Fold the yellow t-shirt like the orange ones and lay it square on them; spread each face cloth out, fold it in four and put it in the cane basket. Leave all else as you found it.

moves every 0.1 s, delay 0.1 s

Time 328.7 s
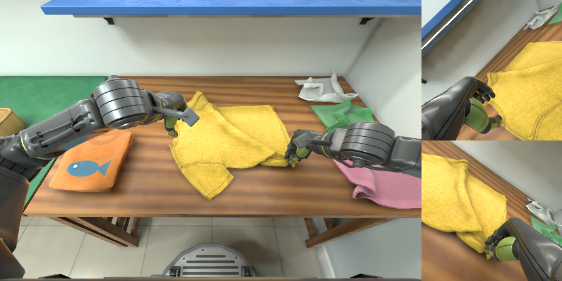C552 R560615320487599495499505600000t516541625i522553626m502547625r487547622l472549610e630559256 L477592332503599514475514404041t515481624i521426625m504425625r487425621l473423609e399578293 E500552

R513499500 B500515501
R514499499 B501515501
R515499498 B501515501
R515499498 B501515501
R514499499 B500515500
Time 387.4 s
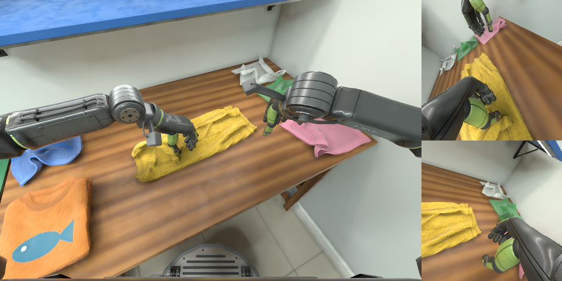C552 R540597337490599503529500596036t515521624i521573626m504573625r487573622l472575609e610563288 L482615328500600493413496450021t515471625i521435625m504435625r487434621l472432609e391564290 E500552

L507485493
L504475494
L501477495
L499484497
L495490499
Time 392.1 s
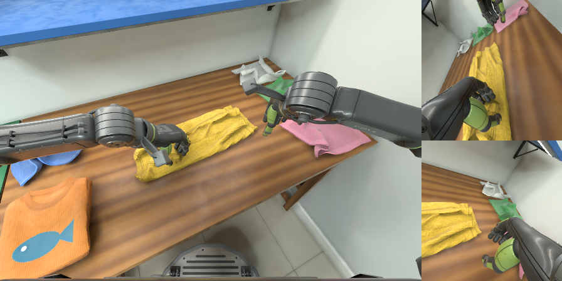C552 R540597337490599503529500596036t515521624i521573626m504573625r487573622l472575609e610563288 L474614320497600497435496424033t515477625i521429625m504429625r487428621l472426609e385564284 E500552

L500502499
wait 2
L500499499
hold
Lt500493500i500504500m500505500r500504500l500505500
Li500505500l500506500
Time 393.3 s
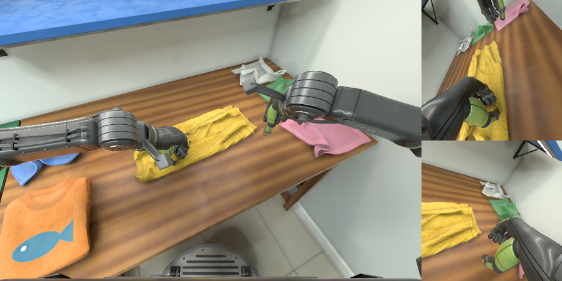C552 R540597337490599504529500596036t515521624i521573626m504573625r487573622l472575609e610563288 L474615319497600497436496424016t515468625i521437625m504437625r487435621l472435609e385564284 E500552

Lt500495500i500505500m500505500r500504500l500505500
Lt500495500i500505500m500505500r500504500l501505500
Lt500495500i500505500m500505500r500505500l501505500
Lt500495500i500505500m500505500r500505500l500505500
Lt500494500i500506500m500505500r500505500l500504500
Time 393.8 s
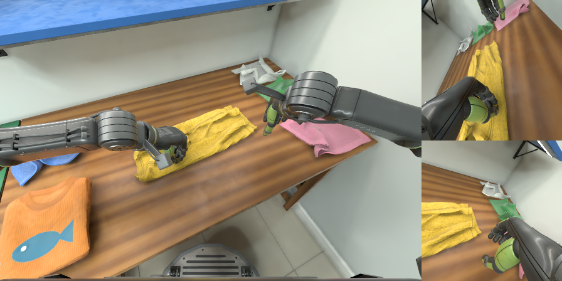C552 R540597337490599504529500596036t515521624i521573626m504573625r487573622l472575609e610563288 L474615319497600497436496424001t515460625i521444626m504445626r487442621l473443609e385564284 E500552

Lt500494500i500506500m500506500r500505500l500505500
Li500507499m500506500r500505500l500505500
Lt500495498i500505498m500502499r500508500l500505500
Lt502479493i499513495m501506497r500506500
Lt504465484i498520491m501509495
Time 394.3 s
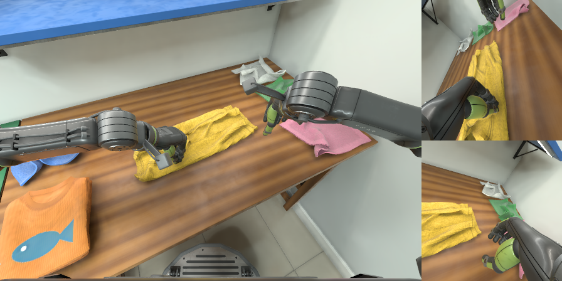C552 R540597337490599504529500596036t515521624i521573626m504573625r487573622l472575609e610563288 L474615319497600497436496424000t515458626i521448626m504451626r487451622l472451609e385564284 E500552

Lt506455475i497526487m501513493
hold
hold
Lt507461476i496527486
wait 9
L498493500503499498500
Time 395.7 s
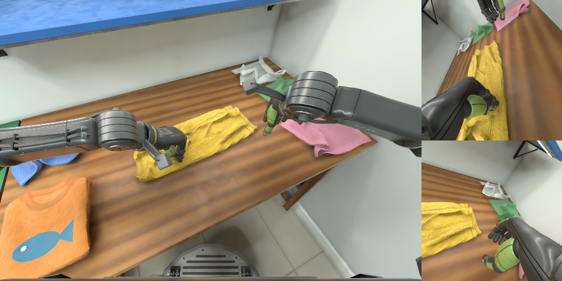C552 R540597337490599504529500596036t515521624i521573626m504573625r487573622l472575609e610563288 L474615319497600497436496424000t514450624i523448626m504451626r487453622l472451609e385564284 E500552

L497486501505498496500
L494479502508497494500
L492474503510496492500
L491474505510495492500
L491476507510495492500
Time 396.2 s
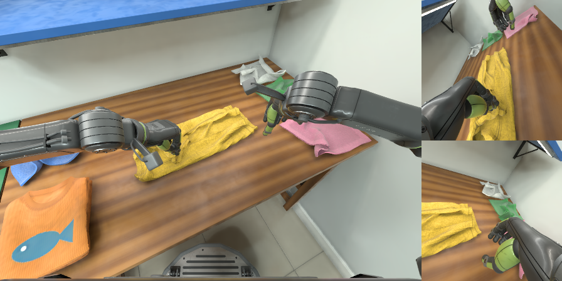C552 R540597337490599503529500596036t515521624i521573626m504573625r487573622l472575609e610563288 L472606321506599509440510421000t514450624i523448626m504451626r487453622l472451609e380563278 E500552

L490477509510495493500t501505501i498502499m500498500r500496500l500498500
L488478511510495493500t500507500i499501500m499498500l500496500
L487478513510495493500i500501500
L487479515510494494500t500498498i500504499m499500500
L486481517510494495500t500495498i500505499
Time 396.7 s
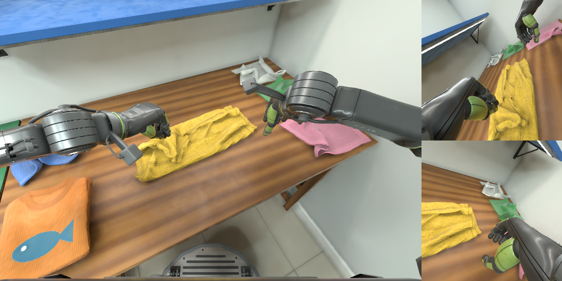C552 R540597337490599503529500596036t515521624i521573626m504573625r487573622l472575609e610563288 L467594328518594528450533420000t514457624i522447626m503450625r487450621l472448609e374561268 E500552

L486484518510494495500t500498499i500502499
L485487518510494495500m501500500
L485490518510494495500t500498499
L485493520510494495500t501496499i499502500m501501500
L486496520510494495500
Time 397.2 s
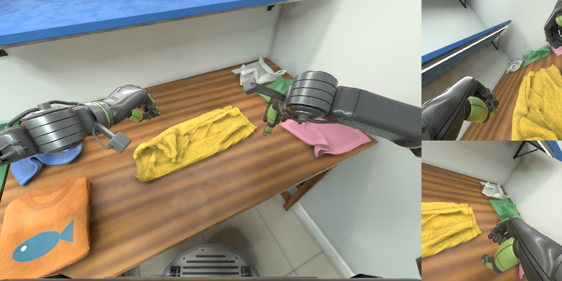C552 R540597337490599503529500596036t515521624i521573626m504573625r487573622l472575609e610563288 L459586339522585547463552423000t514457623i523449626m504450626r487449622l472448609e371561261 E500552

L485498521511494496500i499503499m500501499
L485498522511494496500t500498499m500501499e501508498
L486499522509494497500e501506501
L486499522507495498500t500497499
L487500522505496499500
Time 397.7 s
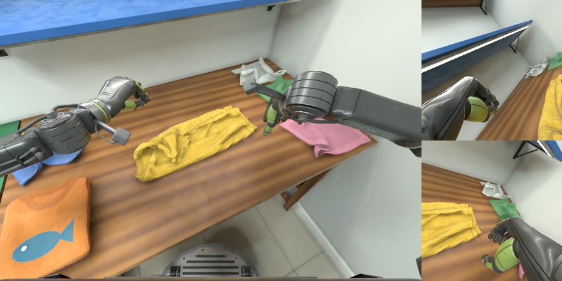C552 R540597337490599504529500596036t515521624i521573626m504573625r487573622l472575609e610563288 L451585352522574564476568430000t514457623i522449626m504450625r487449622l472448609e371565260 E500552

L487502522502497499500
L488506521500497500500
L488510520499497501500
L490513518498498501500
L492513515497499501500
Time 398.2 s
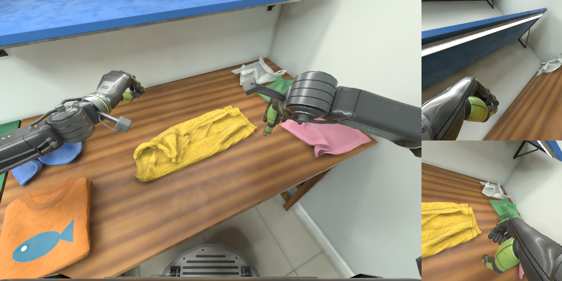C552 R540597337490599503529500596036t515521624i521573626m504573625r487573622l472575609e610563288 L444588364519571568481570431000t514457624i522448626m504450625r487449622l472448609e373568263 E500552

L494510511
L496506507498500500500
L498502503
hold
hold
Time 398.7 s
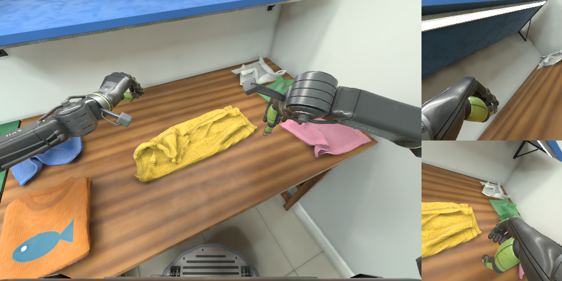C552 R540597337490599504529500596036t515521624i521573626m504573625r487573622l472575609e610563288 L440593370518574565481567428000t514457624i522448626m504450625r487449622l472448609e375569265 E500552

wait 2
L505499491498501501500t500499499i501500500m500499500r500498500l500498500
L510499483495503502500t500509500i501491501m500491500r500490501l498490501
R500499499 L515500475492505503500t500520501i501482501m499483501r500483501l499485501
L519500469489506504500t500522501i500479501m500481501r500481500l500484500
L521502467488506505500i499486499m500486500r500488499l501489499
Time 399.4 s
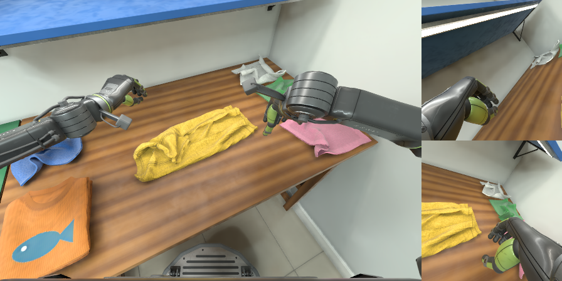C552 R540597337490599503529500596036t515521624i521573626m504573625r487573622l472575609e610563288 L444594363518579559476561425008t514464624i523441627m504441625r487440622l471439610e373566264 E500552

L521503468488506505500i498494499r500494499l501492499e499486503
L520504470487505505500l501495500
L520504472487505505500t501500500i499501499
L520505474488505505500
L519505475488504505500
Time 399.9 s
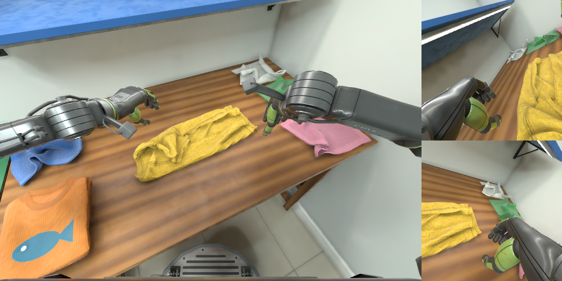C552 R540597337490599504529500596036t515521624i521573626m504573625r487573622l472575609e610563288 L455596346515592537463540416037t514480624i521427626m503428626r487428621l472425609e373560267 E500552

L519507476488504506500
L519509477488504506500
L519510479488504506500
L518511481488503507500
L516511484489502507500
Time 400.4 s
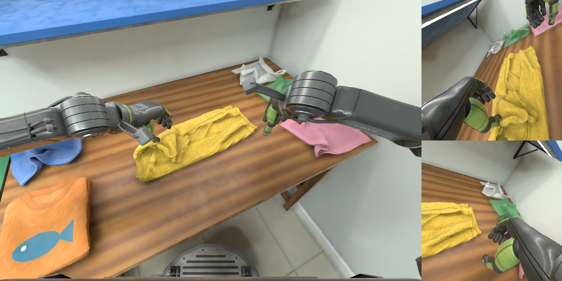C552 R540597337490599504529500596036t515521624i521573626m504573625r487573622l472575609e610563288 L465601333507599514454516413036t515479624i521428625m503427626r487428621l472425609e378559276 E500552

L513510486490502505500
L510508490492501504500
L507506493495501503500
Le505498505
hold
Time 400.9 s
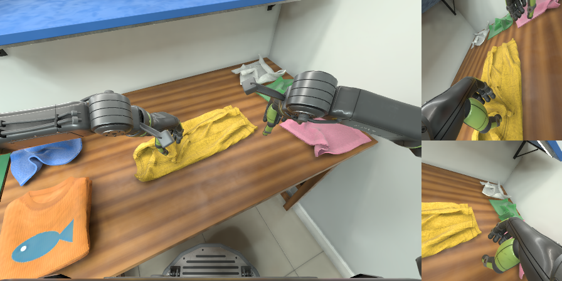C552 R540597337490599503529500596036t515521624i521573626m504573625r487573622l472575609e610563288 L471607325498600498450497413036t515479624i521428625m503427626r487428621l472425609e385559285 E500552

hold
hold
L500500498500503500500
L501500497500507500500
L501502496500510499500
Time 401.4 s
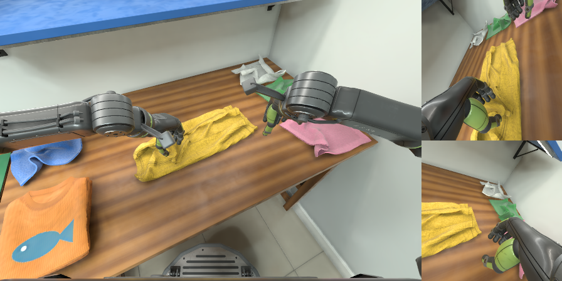C552 R540597337490599503529500596036t515521624i521573626m504573625r487573622l472575609e610563288 L471607325498600497449497414036t515479624i521428625m503427626r487428621l472425609e385559285 E500552

L500503495500512499500
L500505495500512500500
L500506496500511500500
L501508497500510500500
L501509497500508500500
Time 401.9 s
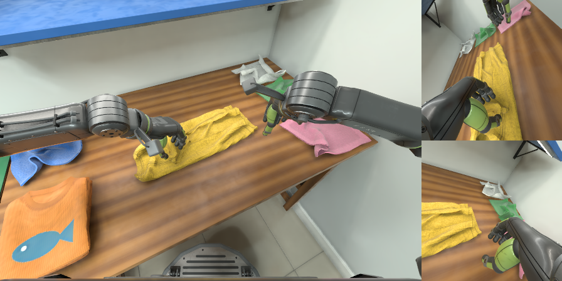C552 R540597337490599504529500596036t515521624i521573626m504573625r487573622l472575609e610563288 L471610323498600498432497427036t515479624i521428625m503427626r487428621l472425609e383559282 E500552

L500509498500506500500
L499509498500505500500
L500508498500503500500
L500506498500502500500
hold
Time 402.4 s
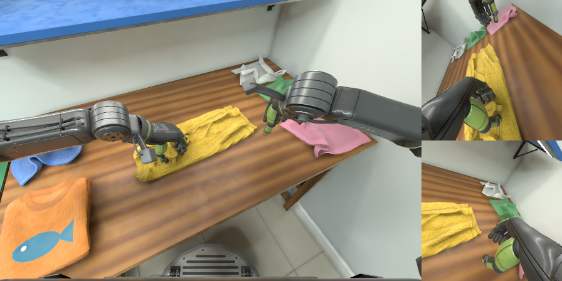C552 R540597337490599504529500596036t515521624i521573626m504573625r487573622l472575609e610563288 L472615323497600498424497435036t515479624i521428625m503427626r487428621l472425609e383561281 E500552

hold
hold
Lt500495500i500504500m501506500r500505500l500504500
hold
Li500504500m500506500l500504500
Lt500496500i500504500m500506499r500505500l500505500
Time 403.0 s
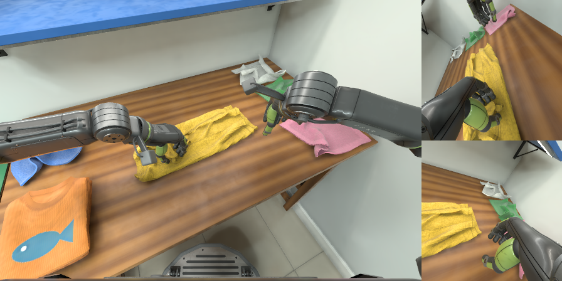C552 R540597337490599504529500596036t515521624i521573626m504573625r487573622l472575609e610563288 L472616322497600498424497436029t515476624i521431625m504432626r487431621l472428609e383562281 E500552

Li500504500m500506499l500505500
Lt500496500i500504500m500505500r500505500l500505500
Lt500496500i500504500m500504500r500505500l500506500
Lt500496500i500504500m500504500r500505500l500506500
Lt500496500i500504500m500505500r500505500l500506500
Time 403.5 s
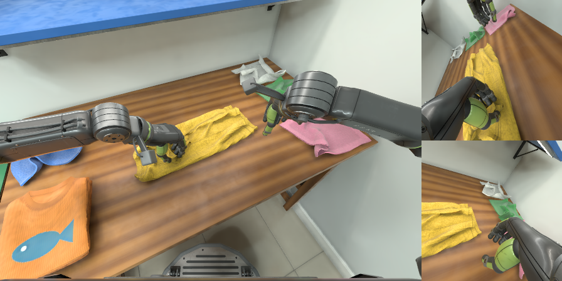C552 R540597337490599504529500596036t515521624i521573626m504573625r487573622l472575609e610563288 L472616322497600498424497436017t515470624i521437625m504439625r487438621l472435610e383562281 E500552

Lt500496500i500504500m500505500r500505500l501506500
Lt500496500i500504500m500505500r500505500l501506500
Lt500496500i500505500m500505500r500505500l500506500
Lt500496500i500505500m500505500r500505500l500506500
Lt500495500i500505500m500505500r500505500l500506500
